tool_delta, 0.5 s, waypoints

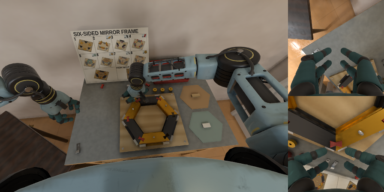R -47 538 331, -10 98 14, -81 0 -58, 35, tips 19 -25 110, 19 26 110, -19 26 110, -19 -25 111. L -316 447 190, 0 100 0, 41 0 91, 21, tips 19 19 131, 19 -19 131, -19 -19 131, -19 19 131. Base. Head -5 58. Camera 587, 0 85 53, 100 0 0

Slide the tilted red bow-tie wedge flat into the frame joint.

R503499519500500500499t500499500i500500500m500500501r500500501 L500500500500499500500t500500500i500501500m500500500r500500500 B500500500
